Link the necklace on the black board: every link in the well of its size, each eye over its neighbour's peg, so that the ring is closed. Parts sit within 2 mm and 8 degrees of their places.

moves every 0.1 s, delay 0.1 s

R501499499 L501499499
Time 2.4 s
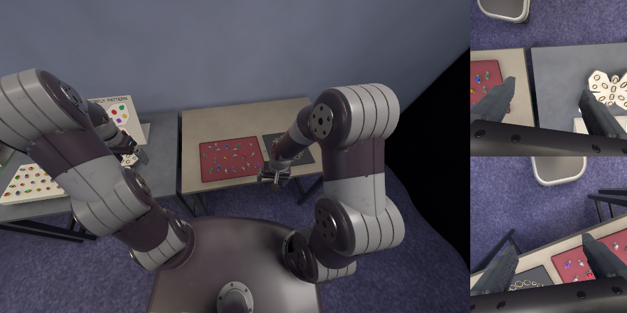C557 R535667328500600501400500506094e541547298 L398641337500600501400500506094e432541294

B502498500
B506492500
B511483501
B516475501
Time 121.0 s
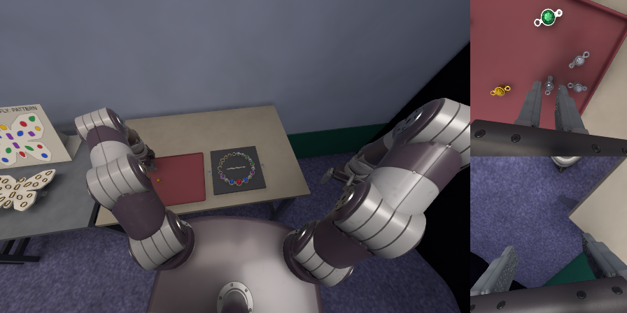C557 R602668323500600500412500548094e578552294 L390692360500600500472500596023e415581323

L500508499
L500505499
hold
L501500499
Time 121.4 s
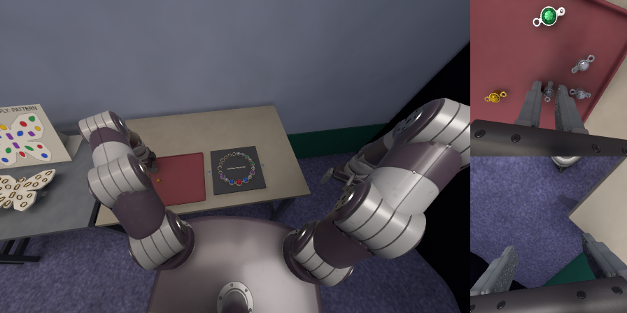C557 R602668323500600500412500548094e578552294 L390696359500600500471500596023e414584324

L501499500500500500488
L500499500
hold
hold
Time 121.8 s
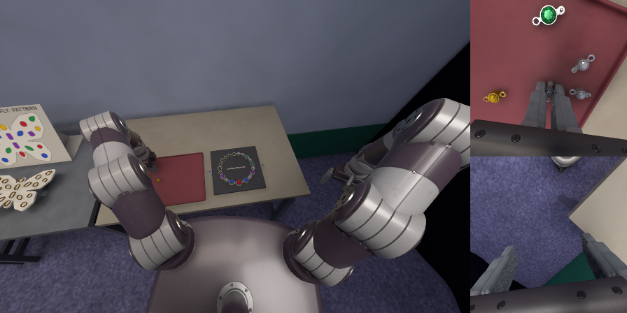C557 R602668323500600500412500548094e578552294 L390696360500600500471500596013e414585324

L500499499500500500497
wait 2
L500491499
L502483499500501500500
L508481498500504500500
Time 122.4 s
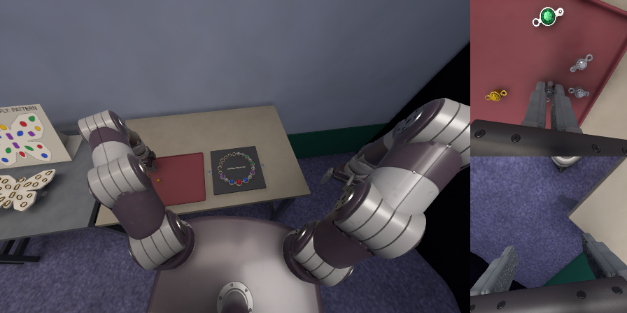C557 R602668323500600500412500548094e578552294 L390694360500600500472500596013e415584324

L516483498500508500496
L527486498500513500500
L538491497500518500500
L548495496500523499500
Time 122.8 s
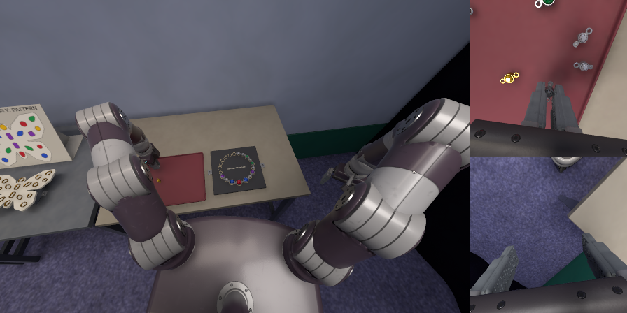C557 R602668323500600500412500548094e578552294 L399688359499600500487500599013e420576322

L554496496500527499500
L557498495500528499500
L557499495500528499500
L556499496500528499500
